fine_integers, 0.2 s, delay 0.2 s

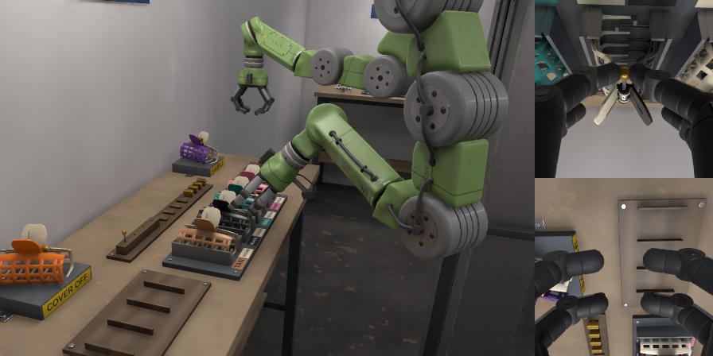R 524 -439 1032, 0 0 -100, -100 0 0, 26, tips 18 -21 131, 18 21 131, -18 20 130, -18 -20 130. L 387 52 940, 64 0 -76, 0 100 0, 4, tips 19 10 147, 18 -10 146, -18 -40 147, -18 41 147. Base. Camera 127 899 1333, 23 -91 -35, -96 -26 4
52376,-43912,103182,-22221,22162,6,2578,1843,-2074,13091,1842,2104,13087,-1842,2038,13007,-1842,-2038,13026,38668,5161,93998,17,24407,-61,404,1876,1026,14663,1842,-978,14640,-1842,-4042,14696,-1842,4120,14699,0,0,0

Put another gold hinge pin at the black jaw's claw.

52366,-43888,103190,-22226,22168,-10,2583,1843,-2112,13115,1842,2101,13135,-1842,2062,13019,-1842,-1971,13021,39168,5124,94069,14,24403,-64,0,1793,536,14490,1842,-233,14325,-1842,-4071,14698,-1842,4148,14701,-18,1,0
